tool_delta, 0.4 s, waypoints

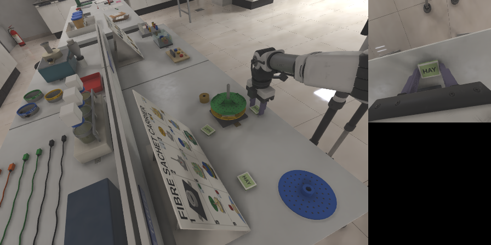R 226 549 591, 0 100 1, 36 1 -93, 49. Base. Camera 563, -11 70 71, 99 16 0

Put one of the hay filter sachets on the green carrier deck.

R500500491500500499490 B500500500
